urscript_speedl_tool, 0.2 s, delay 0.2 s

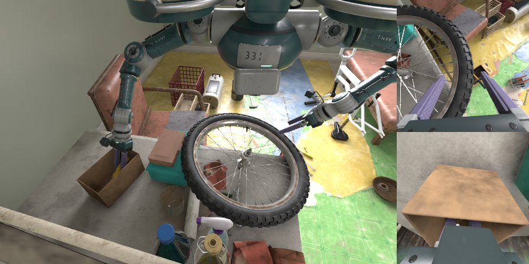R -339 667 468, -22 89 -39, 87 0 -49, 21. L 354 602 623, -51 79 35, 67 11 74, 80. Camera 718, -2 70 71, 100 4 0

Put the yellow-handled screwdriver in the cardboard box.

speedl(in_tool([0.000, 0.000, 0.000, 0.00, 0.00, 0.00]), a=5) # right
rq_move(255) # right
speedl(in_tool([0.000, 0.000, 0.000, 0.00, 0.00, 0.00]), a=5) # left
rq_move(0) # left
